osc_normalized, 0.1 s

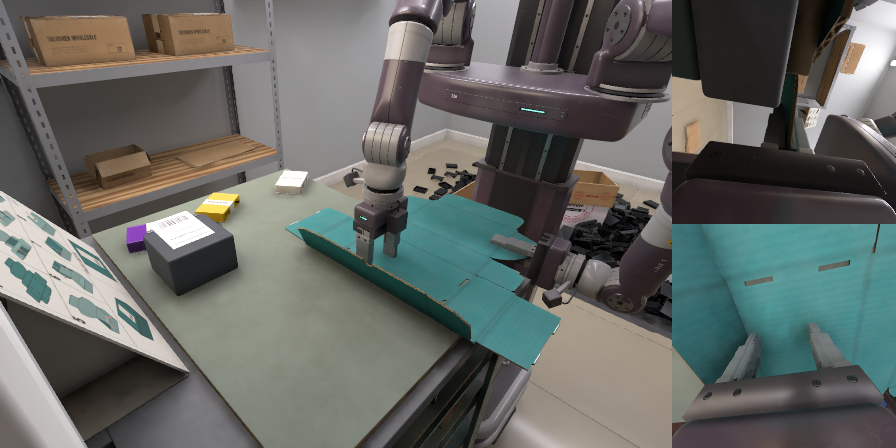R 455 -37 27, 0 0 -100, -100 -1 0, 67. L 222 95 13, 8 -100 0, 0 0 100, 7. Base. Camera 925 315 449, -61 -60 -51, -70 71 1

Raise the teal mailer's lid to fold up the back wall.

[0.000, 0.000, 0.000, 0.000, 0.000, 0.000, -0.44, 0.011, 0.009, 0.049, 0.007, 0.100, -0.014, 1.00, 0.000, 0.000, 0.000]
